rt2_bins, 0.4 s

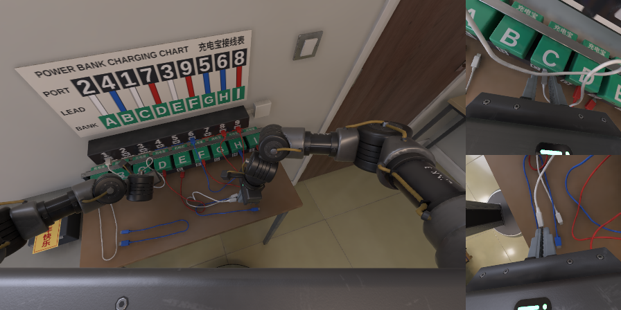R 406 -29 77, -4 24 -97, 99 16 0, 3. L 492 339 49, 52 33 -78, 54 -84 0, 23. Base. Head 0 56. Camera 121 0 770, 56 0 -83, 0 -100 0

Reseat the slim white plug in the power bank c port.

0 128 128 128 128 128 128 255 128 128 128 128 128 130 255 128 128 128 128 128
